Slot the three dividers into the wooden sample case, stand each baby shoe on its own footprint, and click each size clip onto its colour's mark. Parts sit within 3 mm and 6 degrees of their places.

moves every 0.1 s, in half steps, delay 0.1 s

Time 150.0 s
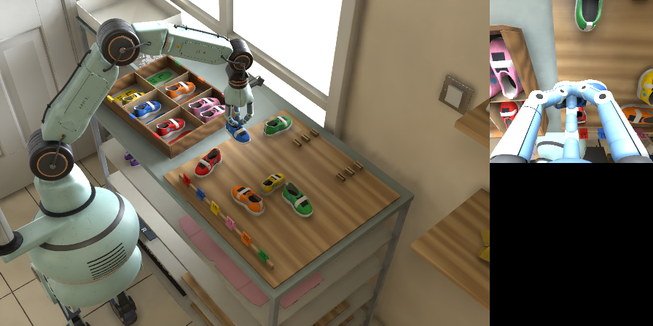C545 R499803596501600500519500402001t500493646i507503646m491506647e419714572

R399498538499436497500i491496495
R387500541499428497500t500508496i490495494m513492493
R382500541500426500500t500509495i489494493m514492492
R382500541500426500500t500510495i488494493
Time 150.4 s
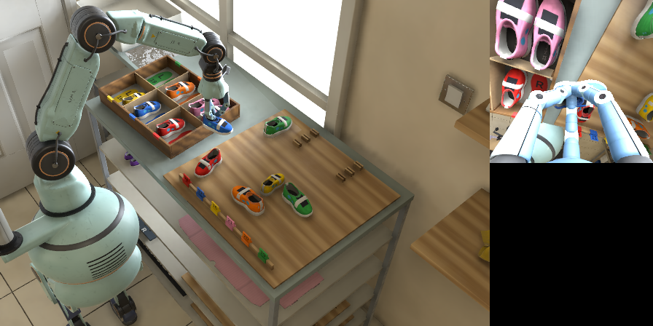C545 R478803604503600500561498421001t500493646i507503646m491505647e403705574

R381498542500424500500m514492491
R381498542499424502500
R383500543499424502500
R386500542499426502500
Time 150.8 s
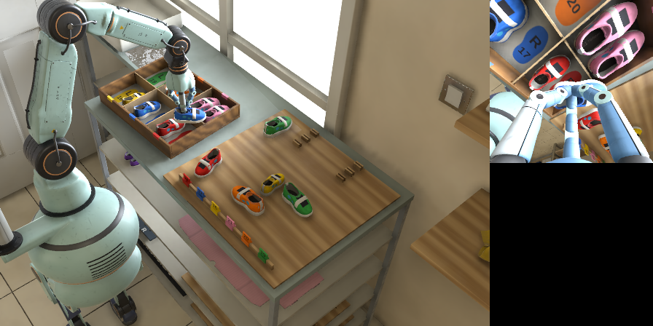C545 R455803612504600501592497460000t500493646i507503646m491505647e385699573

R399498538499436502500
R416500530499446502500
R442506523501462503500
R462512515501476503500
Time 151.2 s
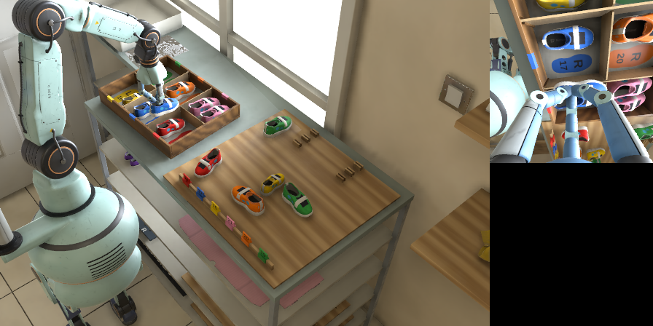C545 R430803622504600501599496516000t500493646i507503646m491505647e373697570

R480510510500486500500t500508496i490495494m512493493
R491506505500494500500t500507496i492496495m510494494
R497502501
R500500500501500503500
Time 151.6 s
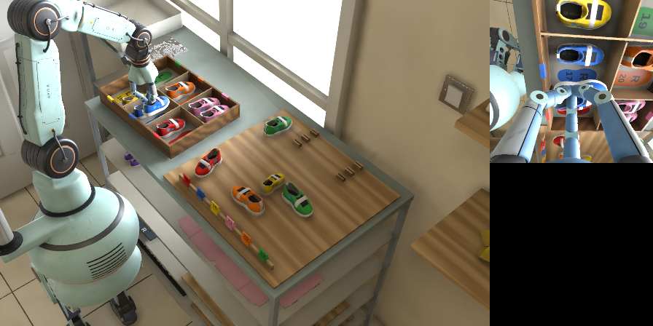C545 R424805624503600502596496529000t500493646i507503646m491505647e371697571

R500500500
R500500500500500500500
hold
hold
